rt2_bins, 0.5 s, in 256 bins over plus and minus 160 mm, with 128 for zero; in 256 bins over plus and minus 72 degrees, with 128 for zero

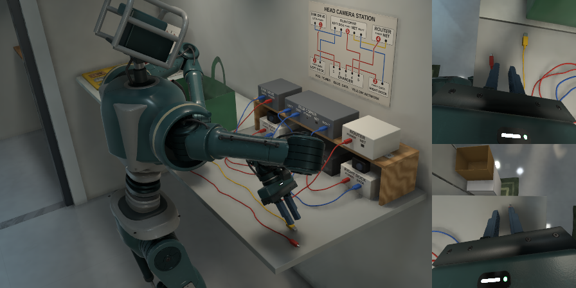R 298 -341 82, 14 -55 -82, -97 -24 0, 21. L 260 219 81, 6 56 -82, 99 -11 0, 21. Base. Camera -390 -1240 933, 40 79 -46, 86 -49 -9

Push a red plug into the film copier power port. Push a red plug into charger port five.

0 121 121 102 128 129 115 207 107 145 103 128 128 146 207 128 128 128
